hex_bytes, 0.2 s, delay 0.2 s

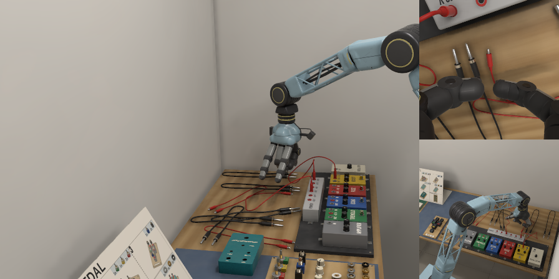R 243 626 1784, 1 100 2, -58 2 -81, 9, tips 0 -18 157, 30 125 157, 0 15 160, -30 124 157. Base. Camera 722, -1 27 96, 100 5 0

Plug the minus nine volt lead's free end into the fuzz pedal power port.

80280191C800800800F5380080080080080B7F2800800800800800800800800800
